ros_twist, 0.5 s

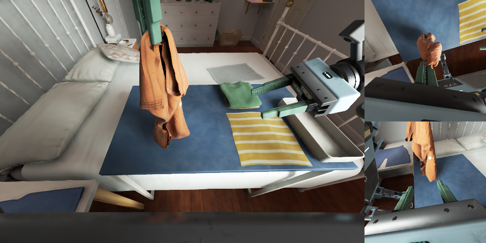R 425 -186 1037, 4 88 -47, 100 0 8, 60. L 444 49 1166, -1 0 -100, -49 -87 0, 3. Base. Head 0 52. Camera 212 0 1231, 62 0 -78, 0 -100 0

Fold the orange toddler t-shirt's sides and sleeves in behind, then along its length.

right_twist: {linear: {x: 0.000, y: 0.000, z: 0.000}, angular: {x: 0.00, y: 0.00, z: 0.00}}
right_gripper: {position: 0.060}
left_twist: {linear: {x: 0.000, y: 0.000, z: 0.000}, angular: {x: 0.00, y: 0.00, z: 0.00}}
left_gripper: {position: 0.004}
cmd_vel: {linear: {x: 0.000, y: 0.000}, angular: {z: 0.000}}
head: {pan: 0.00, tilt: 0.00}
